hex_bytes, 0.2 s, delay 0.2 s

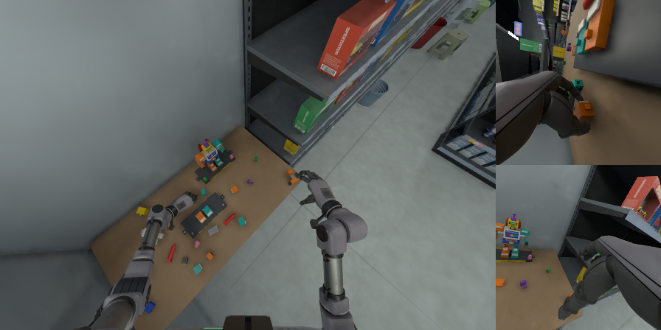R 214 649 184, -29 90 31, -8 -35 93, 96, tips 15 -12 123, 26 105 124, 5 106 125, -16 106 122, -40 102 103. L -339 955 219, -13 77 63, -94 11 -33, 24, tips 15 -19 124, 23 -74 126, 5 -44 74, -11 -40 66, -27 -38 60. Base. Head 0 66. Camera 980, 0 91 41, 100 0 0

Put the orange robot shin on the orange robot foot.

800800800800800800000800800800800800800800800800800800800800800800800800800800800800DB28017DB8007FC82E800800800800800800800800800800800800800800800
